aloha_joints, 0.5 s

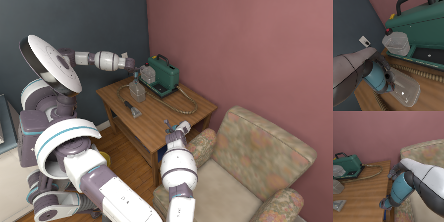R joints 106 81 -91 133 52 -31 94, 609 -194 984, 8 71 -70, 99 -12 -1, 86, tips 22 2 153, 30 107 154, 6 110 154. L joints 121 69 -104 101 51 -79 96, 748 530 904, 0 -1 -100, -56 -83 1, 48, tips 22 -23 153, 30 -91 154, 6 -91 154. Torso joints 420. Base. Camera 119 -726 1797, 45 57 -68, 79 -62 0
[2.112, 1.204, -1.821, 1.761, 0.891, -1.378, 1.669, 0.40, 0.022, -0.023, 0.153, 0.030, -0.091, 0.154, 0.006, -0.091, 0.154, 1.849, 1.412, -1.582, 2.327, 0.902, -0.533, 1.635, 0.73, 0.022, 0.002, 0.153, 0.030, 0.107, 0.154, 0.006, 0.110, 0.154, 0.420, 0.000, 0.000, 0.000]

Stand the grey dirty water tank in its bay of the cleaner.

[2.112, 1.204, -1.821, 1.761, 0.891, -1.378, 1.669, 0.35, 0.022, -0.023, 0.153, 0.030, -0.083, 0.154, 0.006, -0.087, 0.155, 1.849, 1.412, -1.582, 2.327, 0.902, -0.533, 1.635, 0.60, 0.021, 0.011, 0.153, 0.030, 0.103, 0.154, 0.005, 0.104, 0.154, 0.420, 0.000, 0.000, 0.000]
